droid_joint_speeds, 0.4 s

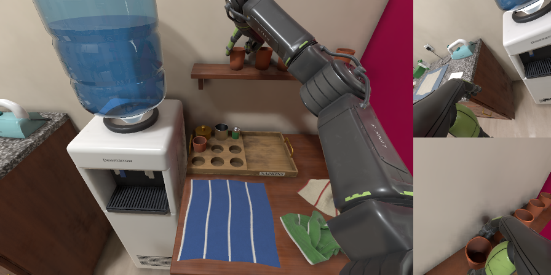R joints 104 40 -71 54 -140 93 -81, 665 -464 380, 54 3 -84, 6 -100 0, 65, tips 15 7 124, 24 87 125, 6 87 125, -10 40 66, -21 39 59. L joints 64 62 -30 126 69 -104 47, 427 284 255, 0 0 -100, -100 0 0, 96, tips 15 12 123, 21 -106 124, 4 -106 125, -13 -107 122, -28 -104 102. Torso joints 372. Base. Head -28 38. Camera 99 -41 554, 69 -37 -62, -47 -88 0

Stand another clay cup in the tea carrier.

[0.00, 0.00, 0.00, 0.00, 0.00, 0.00, 0.00, 0.49, 0.000, 0.014, 0.000, 0.000, -0.017, 0.000, 0.000, -0.017, 0.000, 0.000, 0.000, 0.000, 0.000, 0.000, 0.000, 0.00, 0.00, 0.00, 0.00, 0.00, 0.00, 0.00, 0.00, 0.000, 0.000, 0.000, 0.000, 0.000, 0.000, 0.000, 0.000, 0.000, 0.000, 0.000, 0.000, 0.000, 0.000, 0.000, 0.000, 0.000, 0.000, 0.000, 0.00, 0.00]
